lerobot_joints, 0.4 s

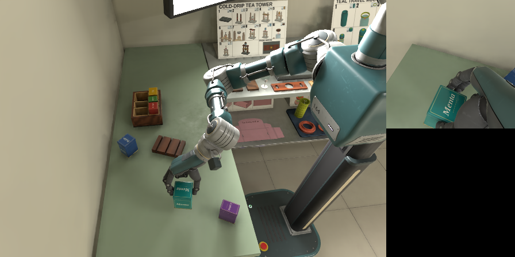R joints 58 22 -73 111 26 -87 97, 524 84 126, 7 33 -94, 97 -22 -1, 51, tips 15 14 124, 24 80 126, 6 80 126, -9 40 60, -21 39 54. Torso joints 706. Base. Camera 544 430 787, -10 -66 -74, -99 15 0
{"j1.pos": 58.4, "j2.pos": 22.4, "j3.pos": -73.1, "j4.pos": 111.0, "j5.pos": 25.6, "j6.pos": -87.2, "j7.pos": 97.1, "grip.pos": 53, "thumb_x.pos": 15.1, "thumb_y.pos": 13.8, "thumb_z.pos": 124.4, "index_x.pos": 23.7, "index_y.pos": 79.8, "index_z.pos": 125.7, "middle_x.pos": 6.5, "middle_y.pos": 79.7, "middle_z.pos": 125.6, "ring_x.pos": -9.5, "ring_y.pos": 40.0, "ring_z.pos": 59.9, "little_x.pos": -20.7, "little_y.pos": 39.5, "little_z.pos": 54.3, "t1.pos": 706.2, "forward.pos": 0.0, "left.pos": 0.0, "turn_left.pos": 0.0}

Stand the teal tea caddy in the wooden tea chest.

{"j1.pos": 59.4, "j2.pos": 32.8, "j3.pos": -67.1, "j4.pos": 115.8, "j5.pos": 28.6, "j6.pos": -94.0, "j7.pos": 102.1, "grip.pos": 38, "thumb_x.pos": 15.3, "thumb_y.pos": 29.2, "thumb_z.pos": 122.4, "index_x.pos": 22.9, "index_y.pos": 73.6, "index_z.pos": 124.6, "middle_x.pos": 5.7, "middle_y.pos": 72.7, "middle_z.pos": 123.6, "ring_x.pos": -9.5, "ring_y.pos": 40.9, "ring_z.pos": 57.5, "little_x.pos": -20.7, "little_y.pos": 40.0, "little_z.pos": 52.3, "t1.pos": 705.0, "forward.pos": 0.0, "left.pos": 0.0, "turn_left.pos": 0.0}
